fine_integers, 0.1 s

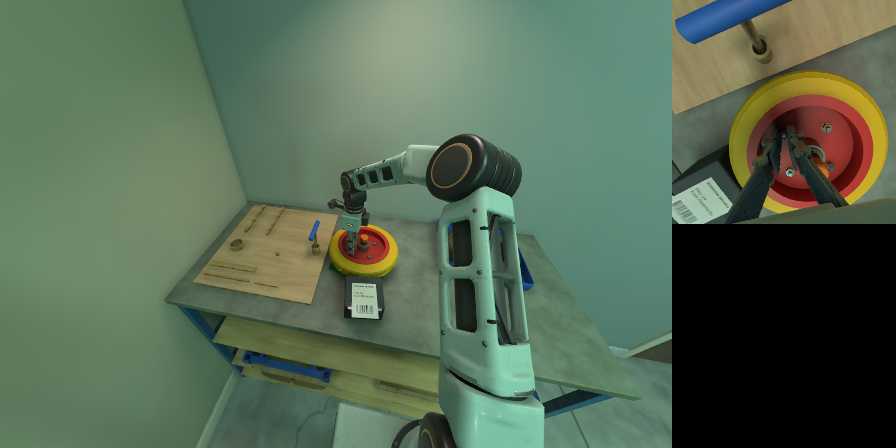R 569 203 988, 1 0 -100, 99 -11 1, 12. Base. Camera 3 151 1593, 74 14 -65, 19 -98 0
56947,20283,98776,23363,20890,66,1179,0,0,0

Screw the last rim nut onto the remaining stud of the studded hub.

57035,20350,98777,27729,14754,113,3,16,2,0
